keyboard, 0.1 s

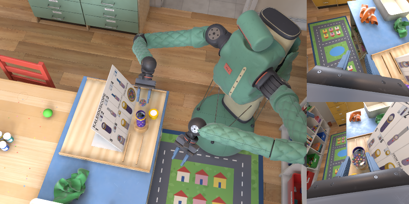R -34 1519 883, -15 56 -81, -98 0 19, 46. L 149 1477 518, -39 76 -52, -76 6 65, 44. Base. Camera 1744, 1 87 50, 100 -2 0

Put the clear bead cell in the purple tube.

R> a2 f3 s13 x5
